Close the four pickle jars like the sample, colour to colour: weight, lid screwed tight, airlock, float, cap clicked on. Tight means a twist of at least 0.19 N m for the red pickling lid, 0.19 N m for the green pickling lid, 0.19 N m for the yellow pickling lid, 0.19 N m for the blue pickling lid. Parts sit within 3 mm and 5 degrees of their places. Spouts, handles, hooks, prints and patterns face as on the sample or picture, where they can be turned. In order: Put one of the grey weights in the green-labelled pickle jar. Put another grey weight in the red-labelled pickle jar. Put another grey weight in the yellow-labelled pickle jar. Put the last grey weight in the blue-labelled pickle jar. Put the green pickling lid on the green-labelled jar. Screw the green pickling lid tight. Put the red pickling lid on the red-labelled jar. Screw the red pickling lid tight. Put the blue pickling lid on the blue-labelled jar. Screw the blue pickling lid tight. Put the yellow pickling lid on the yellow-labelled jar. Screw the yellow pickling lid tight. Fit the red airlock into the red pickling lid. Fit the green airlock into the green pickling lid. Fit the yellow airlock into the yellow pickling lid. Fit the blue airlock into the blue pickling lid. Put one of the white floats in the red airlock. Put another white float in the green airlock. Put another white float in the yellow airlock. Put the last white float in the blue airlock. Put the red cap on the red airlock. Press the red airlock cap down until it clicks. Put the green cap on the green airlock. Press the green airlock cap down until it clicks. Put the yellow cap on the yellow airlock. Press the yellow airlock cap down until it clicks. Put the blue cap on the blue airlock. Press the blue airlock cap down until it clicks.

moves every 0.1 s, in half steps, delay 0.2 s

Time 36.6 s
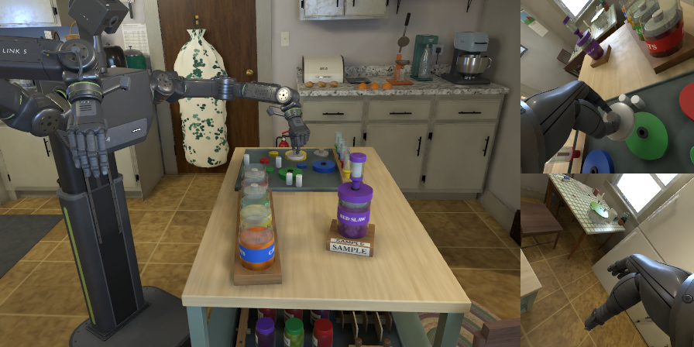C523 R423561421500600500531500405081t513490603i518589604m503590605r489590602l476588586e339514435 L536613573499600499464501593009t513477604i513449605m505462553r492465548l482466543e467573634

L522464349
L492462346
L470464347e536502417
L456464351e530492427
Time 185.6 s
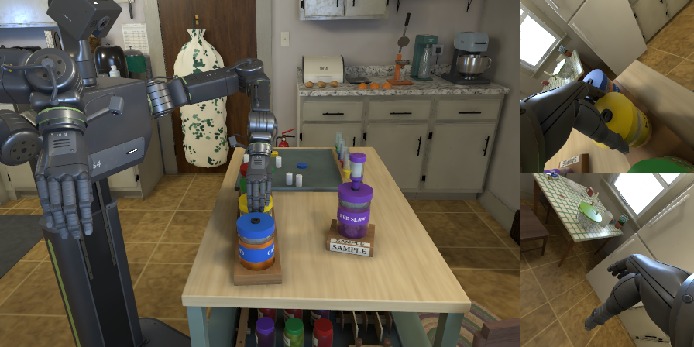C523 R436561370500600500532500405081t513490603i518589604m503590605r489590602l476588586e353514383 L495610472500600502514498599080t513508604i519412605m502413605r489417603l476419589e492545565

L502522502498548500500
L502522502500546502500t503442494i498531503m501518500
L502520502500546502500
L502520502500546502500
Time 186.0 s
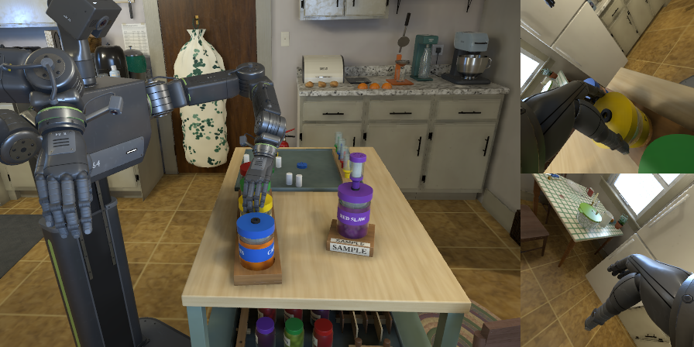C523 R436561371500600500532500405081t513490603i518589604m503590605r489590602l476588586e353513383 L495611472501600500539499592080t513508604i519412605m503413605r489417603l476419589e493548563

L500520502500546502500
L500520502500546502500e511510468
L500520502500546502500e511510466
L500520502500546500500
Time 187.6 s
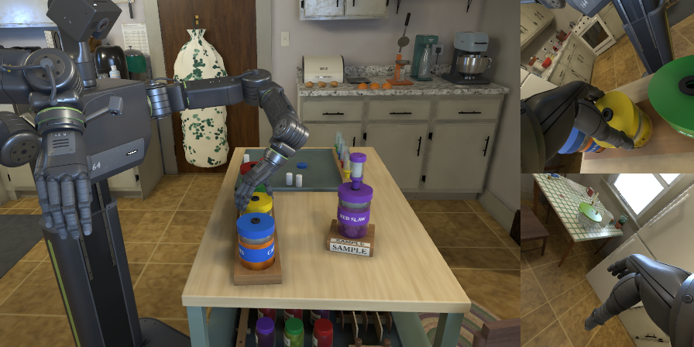C523 R436561370500600500532500405081t513490603i518589604m503590605r489590602l476588586e353514383 L495611471500600500593500536080t521507604i517412604m501414605r488419603l476419589e498551546

hold
hold
L500500504t497451497i499527504m502515500r501506500
L500498504t498480503i499511503m501506501r500502500
Lt500501500i500501500m500499500r500499500
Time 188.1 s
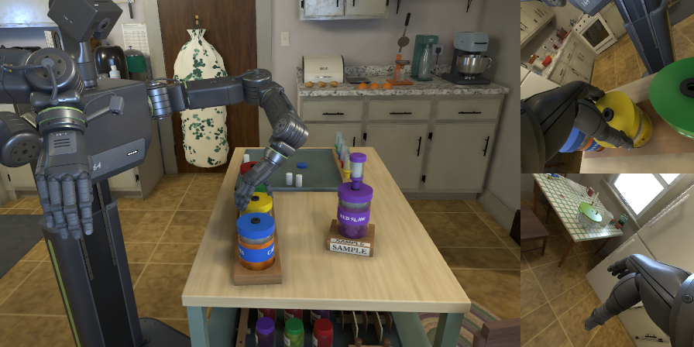C523 R436561370500600500532500405081t513490603i518589604m503590605r489590602l476588586e352514384 L496610471501600501593499537080t521507604i518411604m501414605r488419602l476419589e498550546

Li500500499m500499500r500499500l500499500
Lt500501500i500499499m500498500r500498500
Lt500501500i500498499m500498500r500498500l500497499
Lt500503499i500496498m500496499r501495500l500496498
Lt496508496i500492495m501492496r501487496l500493496
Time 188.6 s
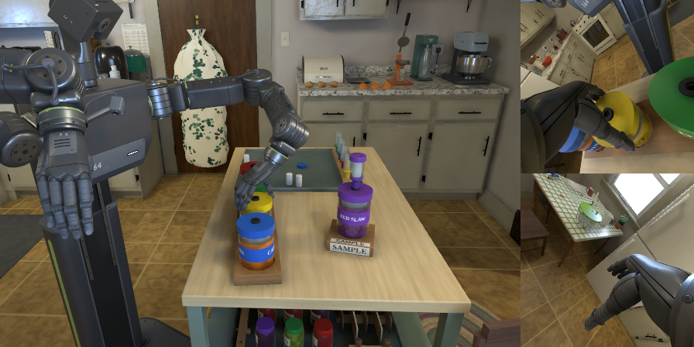C523 R436561370500600500532500405081t513490603i518589604m503590605r489590602l476588586e352514384 L496610472501600500593499537080t521510604i518409603m501411605r488417602l476418589e498550547

Lt494506496i500494496m502494497r501487496l500490494
Lt494504497i500497498r501492497
Lt496500499i500502501m501500500l500495496
Lt498500500i500503502
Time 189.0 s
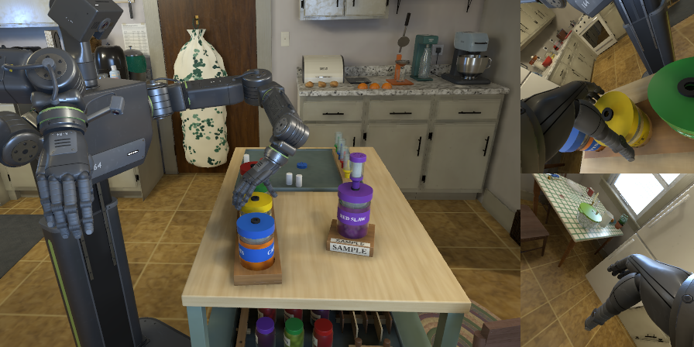C523 R436561370500600500532500405081t513490603i518589604m503590605r489590602l476588586e352514384 L496610472500600500593499537080t516517600i518402599m502404602r489404599l476410584e498550547

L498500500t498500500
Lt499501499
hold
hold
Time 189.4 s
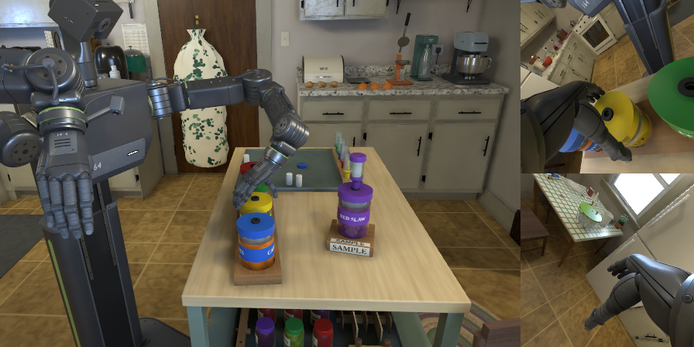C523 R436561370500600500532500405081t513490603i518589604m503590605r489590602l476588586e352514384 L496610472500600500593500537080t513516600i518405601m503404602r489403599l477408583e498550547

L498488500
L498474502
L498454502
L498442502
L498442502
L498450500e496476502
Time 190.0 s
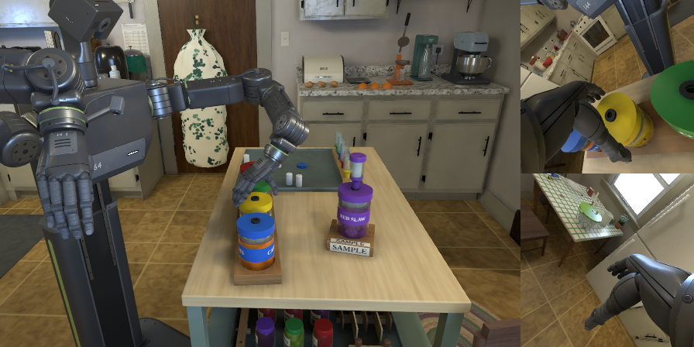C523 R437561370500600500532500405081t513490603i518589604m503590605r489590602l476588586e352514384 L496607472501600500593499537080t513517600i518405601m503404602r489403599l477408583e498549547

L498468502
hold
hold
hold
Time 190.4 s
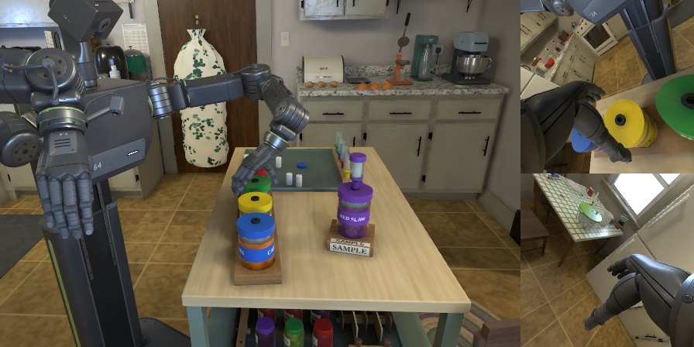C523 R436561370500600500532500405081t513490603i518589604m503590605r489590602l476588586e352514384 L496600472501600500593499537080t513517600i518405601m503404602r489403599l477408583e497546548

hold
B500501500
B496507500
B490517500
L498498506 B482530500
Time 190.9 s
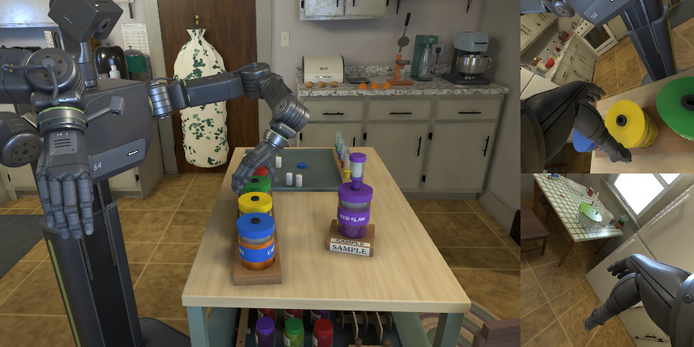C523 R436561370500600500532500405081t513490603i518589604m503590605r489590602l476588586e352514384 L496599472500600500593500537080t513517600i518405601m503404602r489403599l477408583e497545548

B476542500
B471550500
B468554500
B468554499
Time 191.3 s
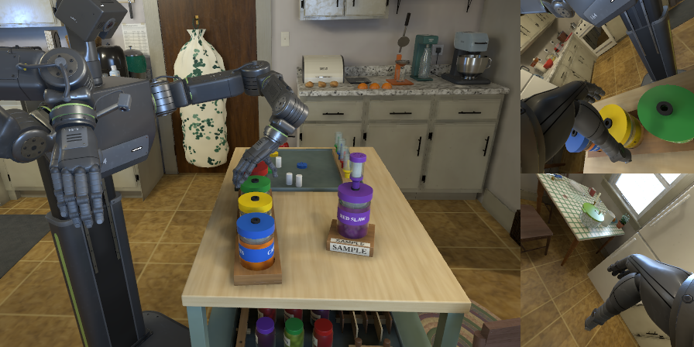C523 R437562382500600501532501405081t513490603i518589604m503590605r489590602l476588586e353514396 L496599483501600501593499537080t513517600i518405601m503404602r489403599l477408583e498545561

B470552499
B474545500
B479536500
B486524500
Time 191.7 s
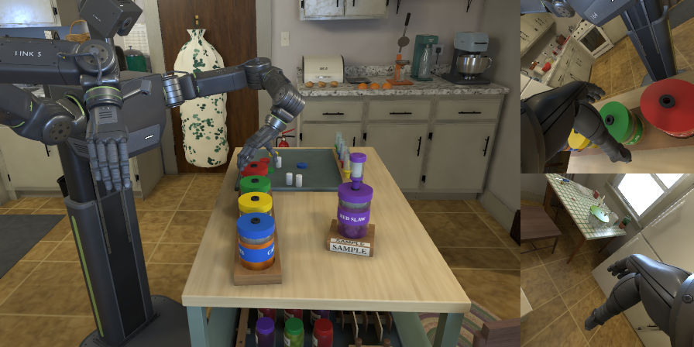C523 R438561409500600500532500405081t513490603i518589604m503590605r489590602l476588586e354514422 L497599510500600500593500537080t513517600i518405601m503404602r489403599l477408583e499545585

B494511500
hold
hold
hold
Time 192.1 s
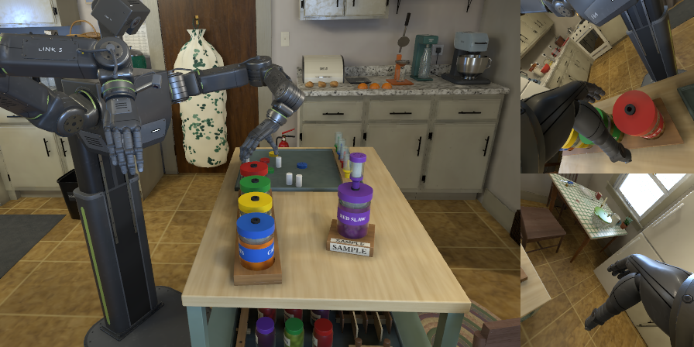C523 R439561423500600500532500405081t513490603i518589604m503590605r489590602l476588586e355514434 L498599524500600500593500537080t513517600i518405601m503404602r489403599l477408583e500546598

hold
hold
hold
hold
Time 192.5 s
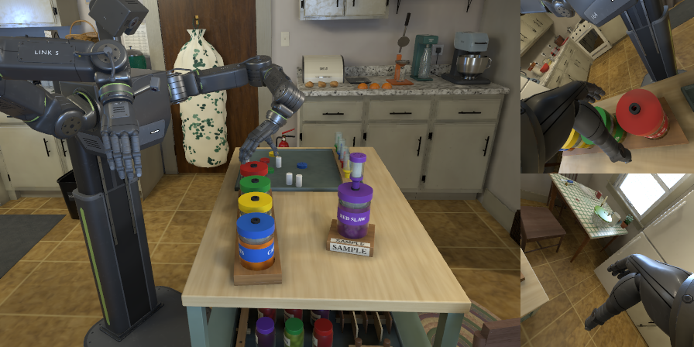C523 R439562420500600501532500405081t513490603i518589604m503590605r489590602l476588586e355514434 L498599521500600500593499537080t513517600i518405601m503404602r489403599l477408583e500545598

hold
hold
hold
hold
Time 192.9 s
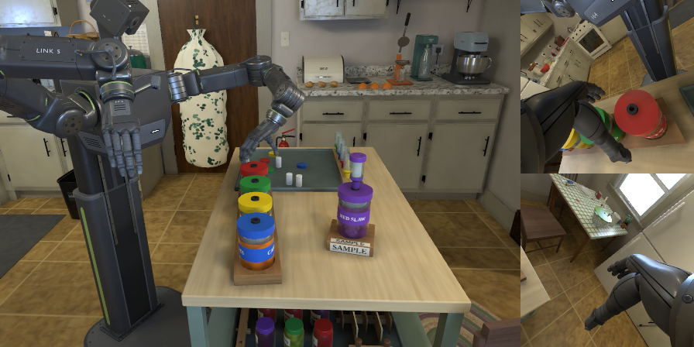C523 R439561421500600500532500405081t513490603i518589604m503590605r489590602l476588586e355514434 L498599522500600500593500537080t513517600i518405601m503404602r489403599l477408583e500545598

Ll500499499
Li500501501r500501500
Lt500498502i501502502m501502501r500516502l500503502
Lt500496503i502504503m502504502r500544495l501528506
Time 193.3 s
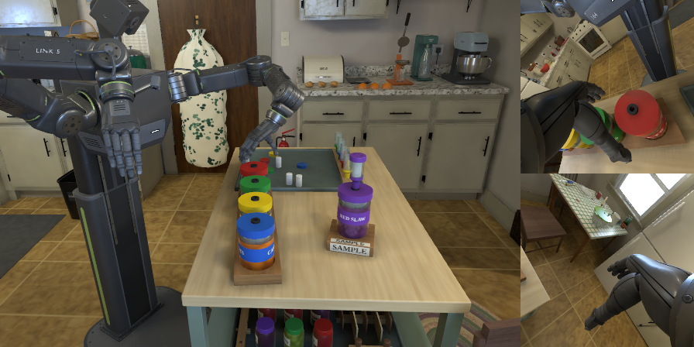C523 R439561421500600500532500405081t513490603i518589604m503590605r489590602l476588586e355514434 L498599522500600500593500537080t513517600i518405601m503404602r489403599l477409583e500545598

Lt500494503i502505503m502505503r502558471l504552491
Lr502545457l505552468
Lr502520463l504528463
Lm500501500l502507475
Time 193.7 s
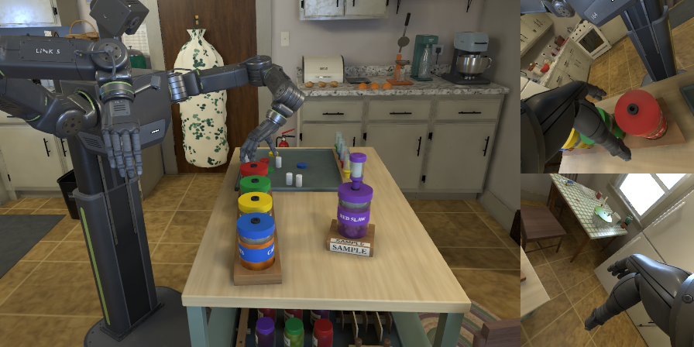C523 R439561421500600500532500405081t513490603i518589604m503590605r489590602l476588586e355514434 L498599522500600500593500537080t513513602i520408603m505408604r489447593l478439590e500545598

Lm500501500
L500498502t500498501i500503501m500503500r500500498l500500495
L508494510500496500500t500492501i500508501m500508500l500500497
L521488522500492500500t500488501i500513501m500512500
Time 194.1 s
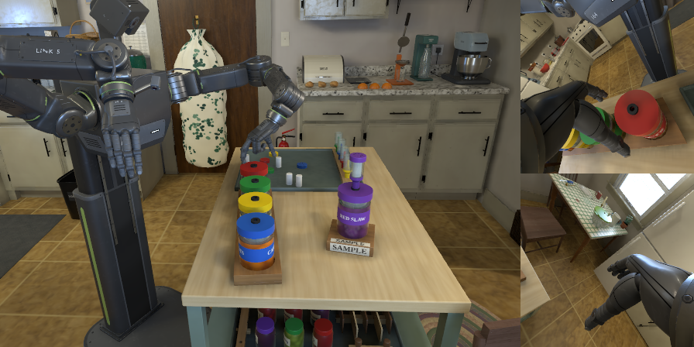C523 R439561421500600500532500405081t513490603i518589604m503590605r489590602l476588586e355514434 L498599522500600500593500537080t513511603i520410604m505410605r491467557l482467553e500545598

L537486533500482500500t500488500i500513500m500512500
L549488543500474500500t500488500i500511500m500512500
L553492549500464500500t500494500i500502500m500503500
L555494551500458500500t501478499i499510500m500511499r500499498l500500498
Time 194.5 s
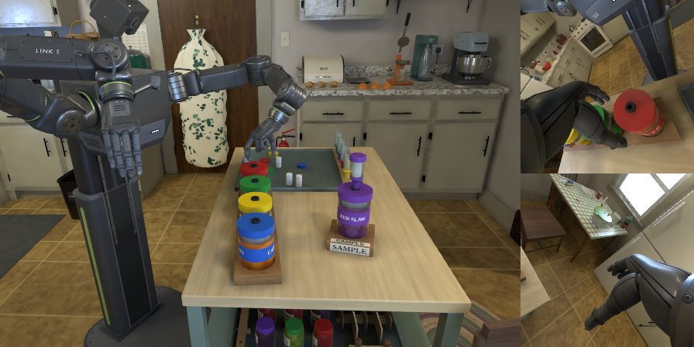C523 R439561421500600500532500405081t513490603i518589604m503590605r489590602l476588586e355514434 L501598524500600500592500540065t513500604i520423605m505421605r491467556l482467550e499546600

L557496551500452500500t500497500i500503500m500503500r500499500l501500500e483502554
L559498553500450500500t500486498i500508499m500508499r500500499l500500499e483500550
L565500556500448498500t499507500i501499500m500499501r500500501l500500501
L569502560500448498500
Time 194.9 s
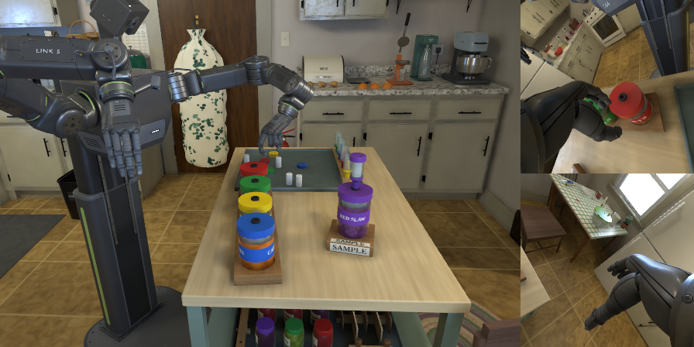C523 R439561421500600500532500405081t513490603i518589604m503590605r489590602l476588586e355514434 L509597531500600500582500558039t513484604i519432605m505432605r491466555l482467549e498547608

L574502566500448498500
L578502568500448500500m500499500
L580502570500448500500
L582502570500448500500e483504532
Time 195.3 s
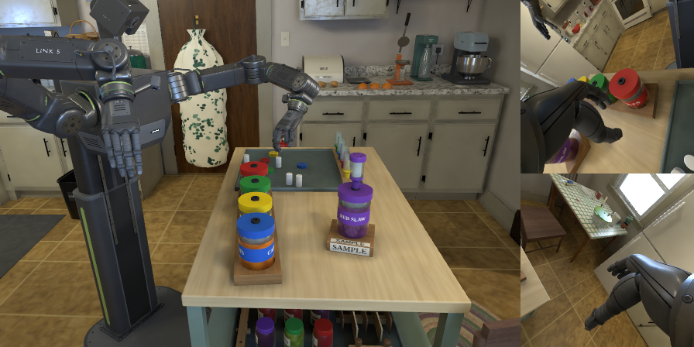C523 R439561421500600500532500405081t513490603i518589604m503590605r489590602l476588586e355514434 L520597539500600500563500578045t512489604i520432605m505431606r491466555l482467550e495547616

L582502570500448500500
L580502570500448500500
L580504570500448498500
L580504570500448498500
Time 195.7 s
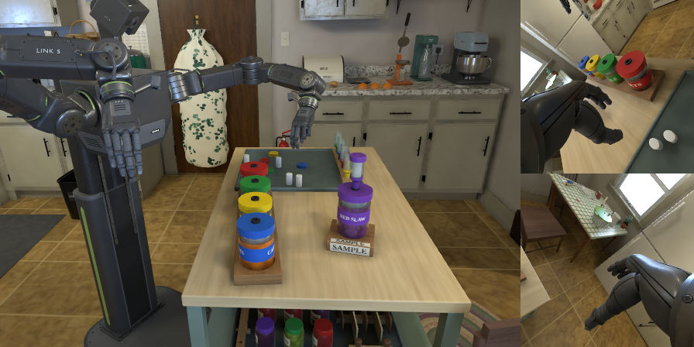C523 R439561421500600500532500405081t513490603i518589604m503590605r489590602l476588586e355514434 L533597550500600500539500592047t512490604i520432605m505431605r491466555l482467550e492548622

L582502570500448498500
L582502570502448498500
L580502570502448500500e498498500
L578502568502446500500
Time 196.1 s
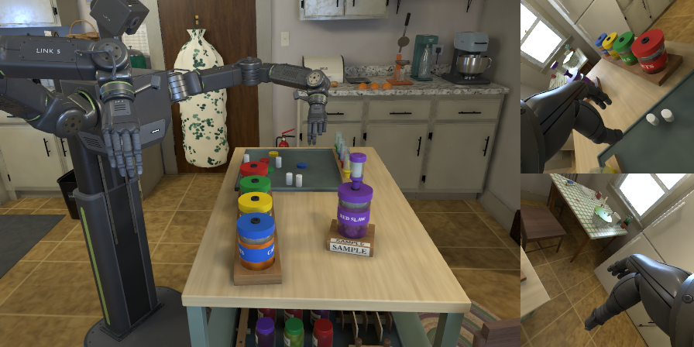C523 R439561421500600500532500405081t513490603i518589604m503590605r489590602l476588586e355514434 L545598560500600500513501599047t512491604i520432605m505431605r491466555l482467550e490550625

L576504566500446500500
L572504562500448498500
L567506558500448498500
L561506553500448498500
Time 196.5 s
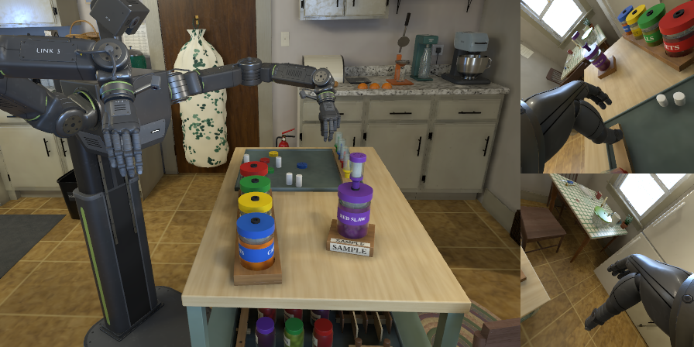C523 R439561421500600500532500405081t513490603i518589604m503590605r489590602l476588586e355514434 L558599571499600500485500599047t512491604i520432605m505431605r491466556l482467550e490550625

L555508549502448498500
L551512545502448498500
L555526547502450498500
L557540551500454498500
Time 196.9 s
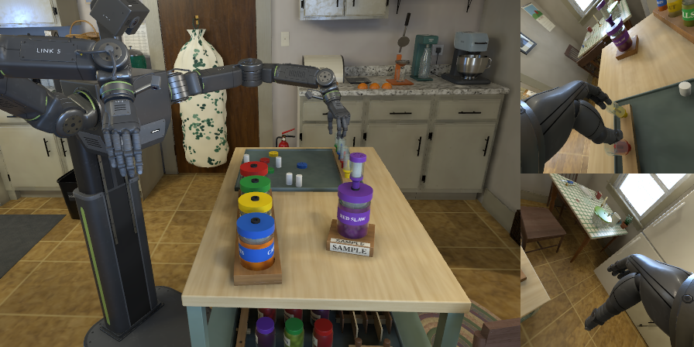C523 R439561421500600500532500405081t513490603i518589604m503590605r489590602l476588586e355514434 L568600579499600500459500591047t512491604i520432605m505431605r491466555l482467550e491551624

L547550541500466500500e519516466
L529552525500478500500
L512538512
hold
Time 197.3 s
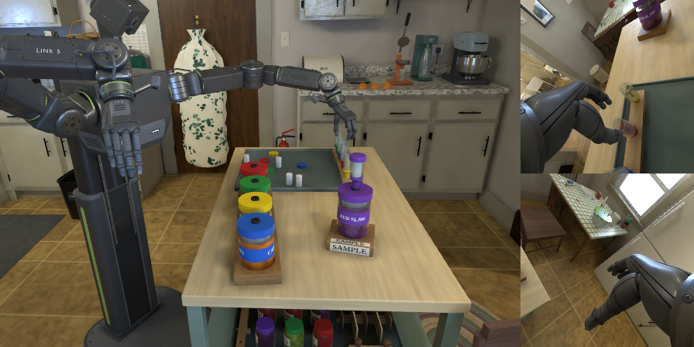C523 R439561421500600500532500405081t513490603i518589604m503590605r489590602l476588586e355514434 L577605586499600500438500578047t512491604i520431605m505431605r491466556l482467550e493553622

hold
hold
hold
hold
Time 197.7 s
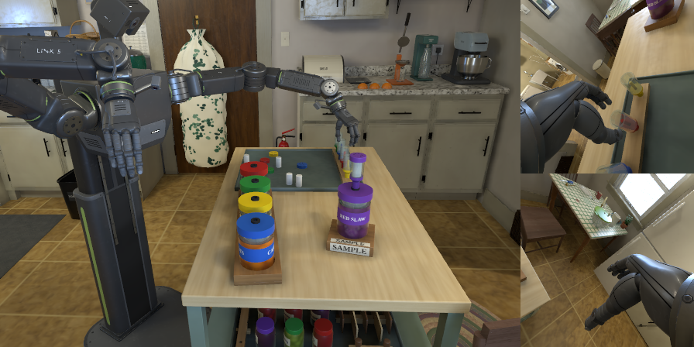C523 R439561421500600500532500405081t513490603i518589604m503590605r489590602l476588586e355514434 L579610588499600500434500575047t512491604i520431605m505431605r491466556l482467550e494554620

hold
hold
L496496498
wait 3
L498506498
L500514498
L500526500
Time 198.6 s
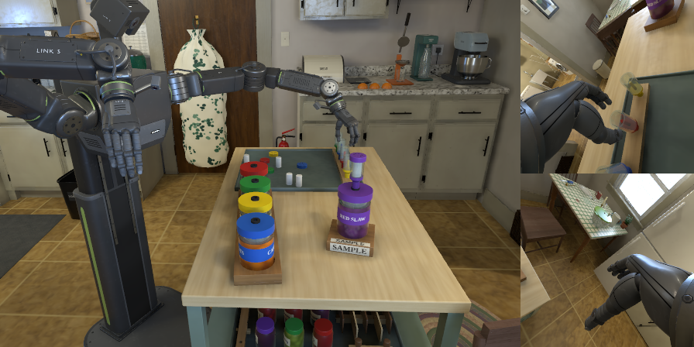C523 R439561421500600500532500405081t513490603i518589604m503590605r489590602l476588586e355514434 L579610588500600500434500575047t512491604i520431605m505431605r491466556l482467550e493554620

L498534500t500496500i500503500m500503500
L498540500t500494500i500505500m500505500
L496538500m500505500
L496528500t500495500i500505500m500505500
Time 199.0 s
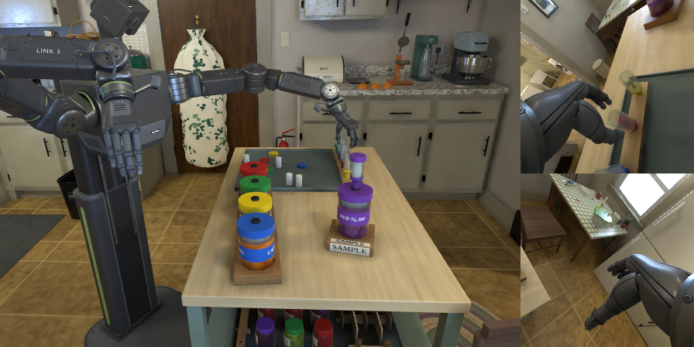C523 R439561421500600500532500405081t513490603i518589604m503590605r489590602l476588586e355514434 L579613587500600500434500575046t512490604i520432605m505431605r491466556l482467550e494555619

Lt500496500i500505500m500505500
Lt500496500i500506500m500505500
Lt500496500i500506500m500505500
Lt500501500i500501500m500505500
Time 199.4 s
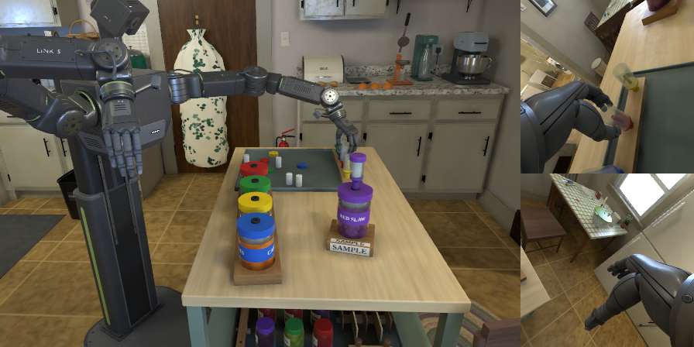C523 R439561421500600500532500405081t513490603i518589604m503590605r489590602l476588586e355514434 L579619587500600500434500575032t513483604i520439605m505439605r491466556l482467550e494558618

Lm500506500
Lt501492499i499505499m500503499r500500499
Lt502482496i499509498m500505497r500500497l501500498
Lt501485497i499507498m500503498
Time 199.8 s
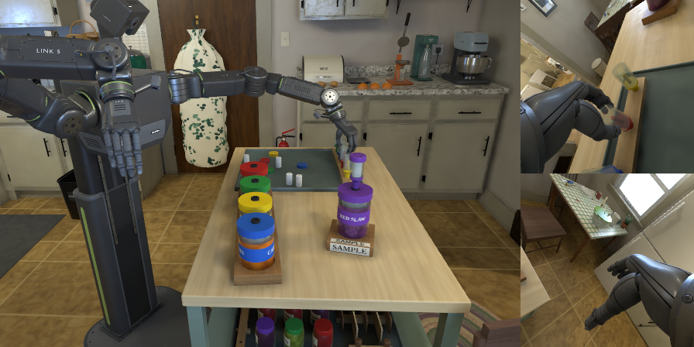C523 R439561421500600500532500405081t513490603i518589604m503590605r489590602l476588586e355514434 L579619587500600500434500575030t512484605i520441606m505443606r491466556l482467550e494558618

Lt501485497i499507498m500505498
L498496500t501485497i499508498m500506498r500500498l501500498
L498482500r500500498
L496466498r500500498l500500498
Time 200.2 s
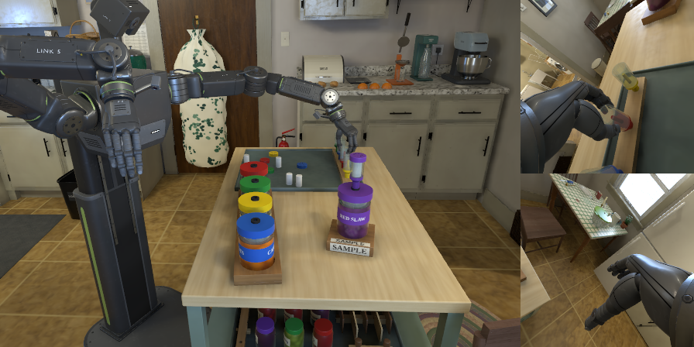C523 R439561421500600500532500405081t513490603i518589604m503590605r489590602l476588586e355514434 L579619587500600500434500575027t513482604i520442605m505442605r492466553l482467548e494558618

L488446492500502500500r500500498l500500498
L474432485500506500500
L447424465500514498500r500500498l500499498
L421422446500520498500e463462559
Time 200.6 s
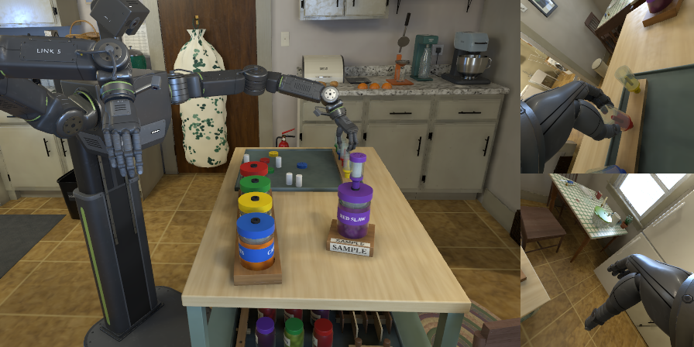C523 R439561421500600500532500405081t513490603i518589604m503590605r489590602l476588586e355514434 L579615587500600500434500575027t513482604i521442605m505442605r492466551l482467546e494556619

L398426430500526500500t501483496i498509498m500507498r500499498e457466561
L384432421500530500500t502481495i498511497m500508497l500499499e457476557
L376442417500530502500t502479494i498512497m500509497e461486549
L374446413498528502500r500499499l500499499
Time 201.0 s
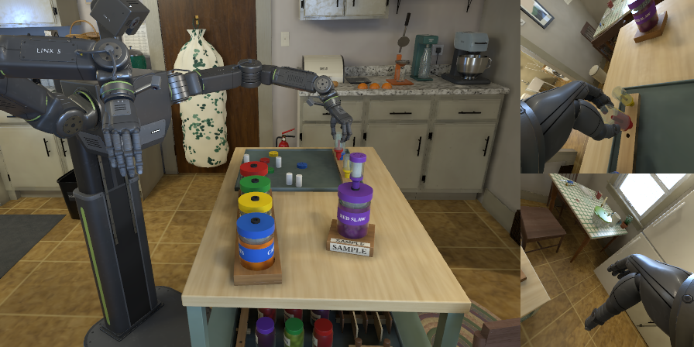C523 R439561421500600500532500405081t513490603i518589604m503590605r489590602l476588586e355514434 L570604581501600500441500581027t512481604i521442605m505442605r492466549l482466544e489551627

L374450413498528502500
L374450413498528500500
L372452413500528500500
L372452413500526500500
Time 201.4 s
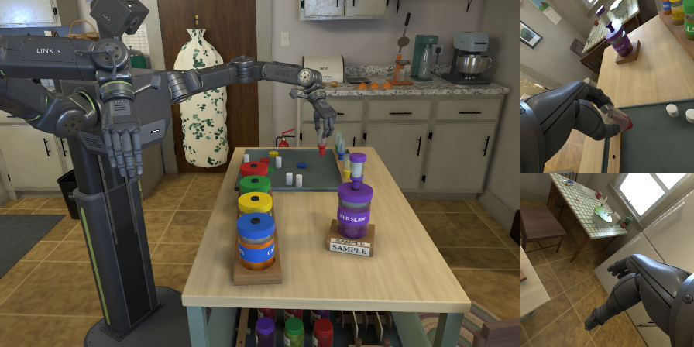C523 R439561421500600500532500405081t513490603i518589604m503590605r489590602l476588586e355514434 L552596568500600500453500588026t512481604i520442605m505442605r492465547l482465543e483549635

L372452413500526502500
L372452413500526502500e504476492
L372452413500528502500
L372454413500528502500
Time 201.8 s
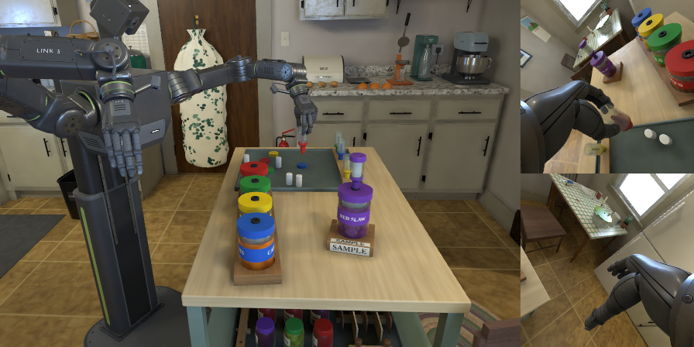C523 R439561421500600500532500405081t513490603i518589604m503590605r489590602l476588586e355514434 L531588554501600500468500595026t512481604i521442605m505442605r492465547l482465543e482548637

L372456413498530502500
L372464413498532502500
L376480417498532502500
L386500425500530502500e527464451
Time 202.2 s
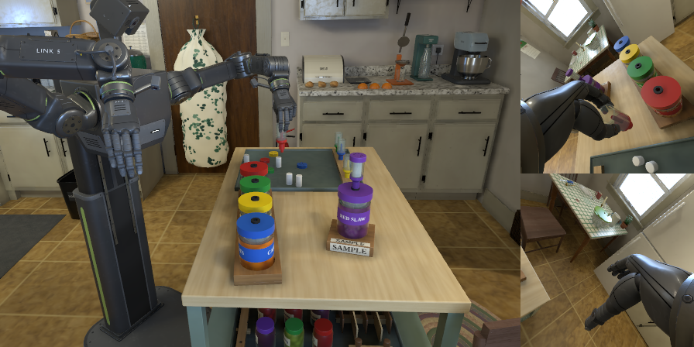C523 R439561421500600500532500405081t513490603i518589604m503590605r489590602l476588586e355514434 L514582542501600501480500598026t512481604i521442605m505442605r492465547l482465543e483545634

L417524444500522502500
L449536467
L474534487
hold
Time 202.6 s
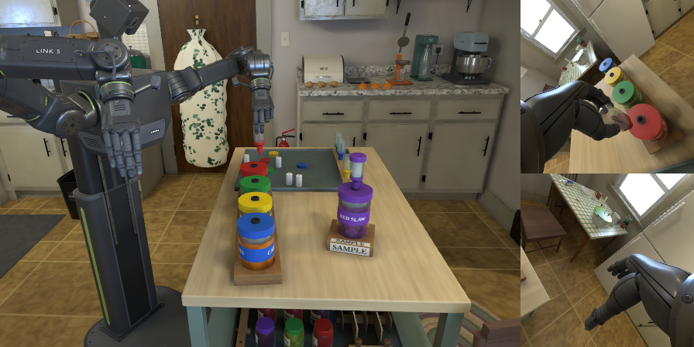C523 R439561421500600500532500405081t513490603i518589604m503590605r489590602l476588586e355514434 L497580531501600500495500600026t512481604i521442605m505442605r492465547l482465543e487539628

L494510500
hold
L498500500
hold
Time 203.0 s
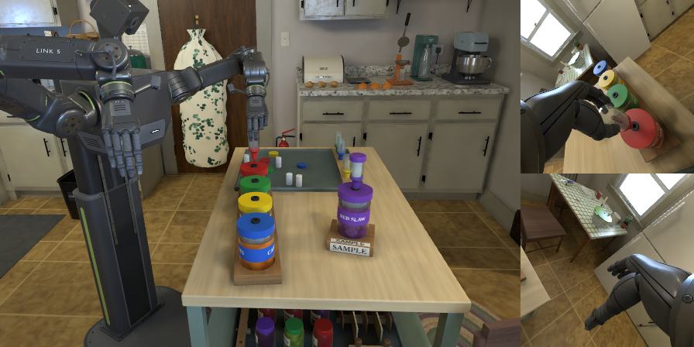C523 R439561421500600500532500405081t513490603i518589604m503590605r489590602l476588586e355514434 L494584529500600500497500600026t512481604i521442605m505442605r492465547l482465543e488540626

hold
hold
hold
L500500502
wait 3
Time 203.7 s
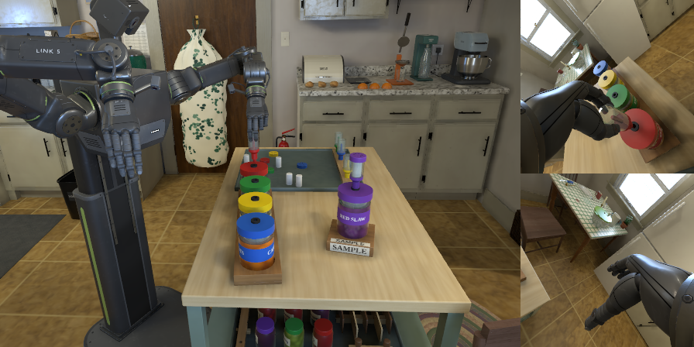C523 R439561421500600500532500405081t513490603i518589604m503590605r489590602l476588586e355514434 L494584529500600500497500600026t512481604i521442605m505442605r492465547l482465543e488540626

L498498502
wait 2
L496500502
L494504502
L490508500
L492512500
L494514500
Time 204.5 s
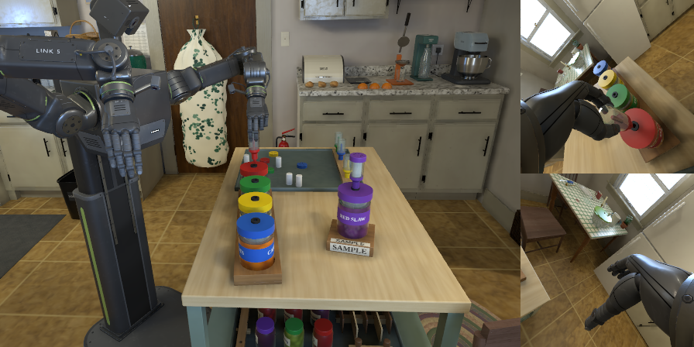C523 R439561421500600500532500405081t513490603i518589604m503590605r489590602l476588586e355514434 L494585529500600500497500600026t512481604i521442605m505442605r492465547l482465543e488540626

L496516502
L496516502
L496516502
L498514502
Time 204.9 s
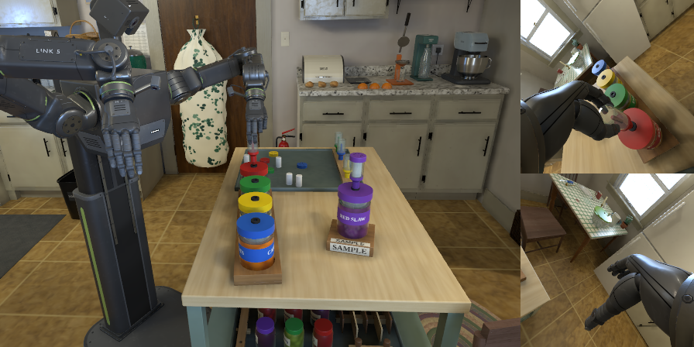C523 R439561421500600500532500405081t513490603i518589604m503590605r489590602l476588586e355514434 L494587529500600500497500600026t512481604i521442605m505442605r492465547l482465543e488541626

L498514500
hold
hold
L498502502
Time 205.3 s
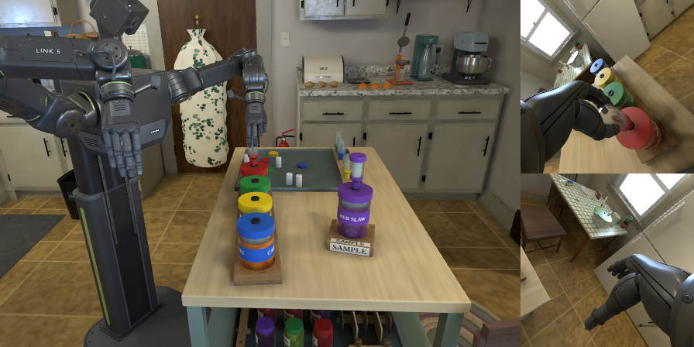C523 R439561421500600500532500405081t513490603i518589604m503590605r489590602l476588586e355514434 L493589529500600500497500600026t512481604i521442605m505442605r492465547l482465543e488542627

hold
hold
L498498502
Lt504480494r499499499
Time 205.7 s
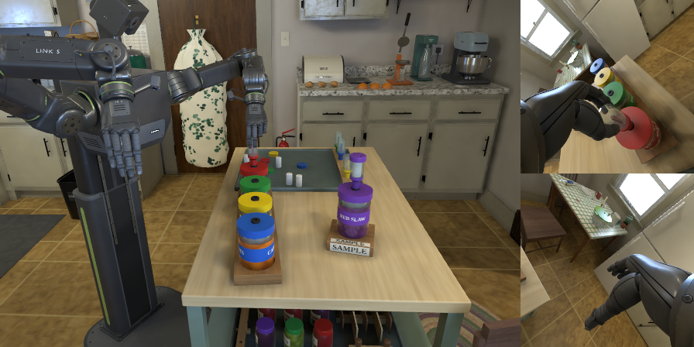C523 R439561421500600500532500405081t513490603i518589604m503590605r489590602l476588586e355514434 L493590529500600500497500600026t512481604i521442605m505442605r492465547l482465543e488542626

hold
L498500500
Lt502484496i498510497m500507498
L498502500500502500500t500494499i499504499m500503499
L498502502500504500500t499500500i500499500m500499500
